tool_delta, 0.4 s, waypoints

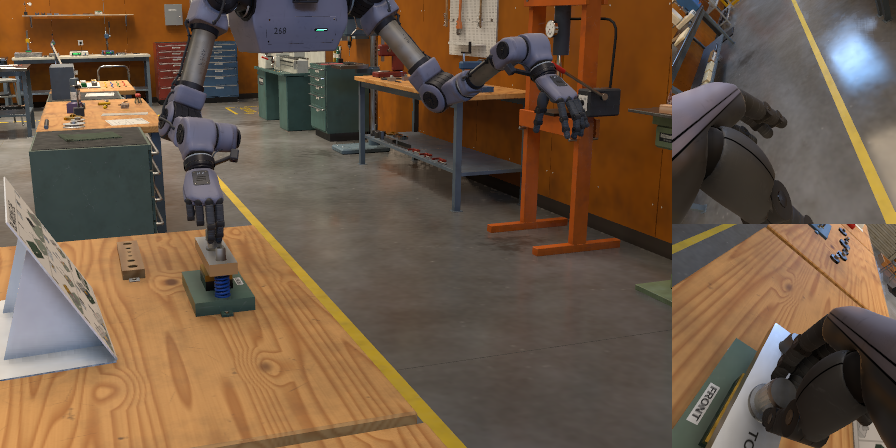R -260 436 1638, 1 100 1, 27 0 -96, 22, tips 14 27 124, 22 65 126, 5 64 126, -12 41 58, -27 39 53. L 530 279 1995, 0 100 0, -49 0 87, 96, tips 15 12 123, 26 -105 124, 5 -106 125, -16 -106 122, -40 -102 103. Base. Camera 571, 0 25 97, 100 1 0

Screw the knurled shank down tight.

R500500500500500604485t502509498i500494499m500496499r500500499l500501498 L500500500 B500500500
